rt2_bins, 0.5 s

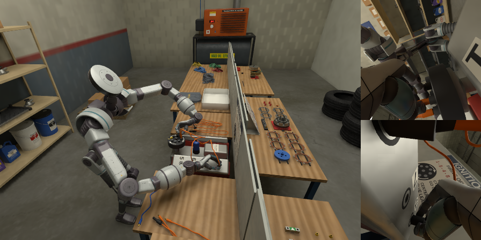R 919 -52 67, 88 5 -48, 23 84 50, 10, tips 21 41 153, 28 76 156, 5 67 153. L 582 204 164, -4 -98 -17, 98 0 -18, 4, tips 18 -47 152, 37 -69 155, 8 -73 157. Base. Camera 875 -1160 1148, -18 84 -52, 98 18 -4

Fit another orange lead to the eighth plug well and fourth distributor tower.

0 128 131 123 128 128 128 254 128 128 128 128 128 128 128 128 128 128 128 128 128 128 128 255 128 128 128 128 128 128 128 128 128 128 128 128
